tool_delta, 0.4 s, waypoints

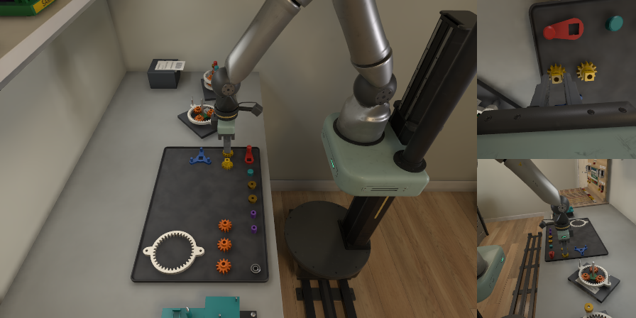R -31 621 679, 0 100 0, 0 0 -100, 21. Base. Camera 662, 0 71 71, 100 -1 0

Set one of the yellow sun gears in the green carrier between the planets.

R500500504500500500479 B500500500
